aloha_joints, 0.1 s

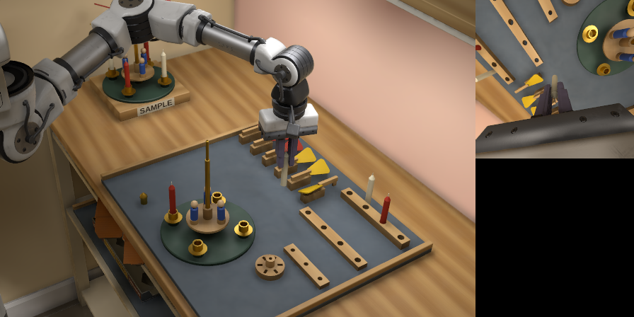R joints -28 106 92 94 -105 -86 42, 744 -186 141, 1 0 -100, -95 30 -1, 12. Torso joints 662. Base. Camera 69 -1061 973, 43 67 -60, 85 -52 2
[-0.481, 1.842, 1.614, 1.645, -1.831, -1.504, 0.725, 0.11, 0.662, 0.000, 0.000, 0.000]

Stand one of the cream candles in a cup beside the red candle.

[-0.597, 1.872, 1.572, 1.828, -1.866, -1.492, 0.638, 0.00, 0.661, 0.000, 0.000, 0.000]
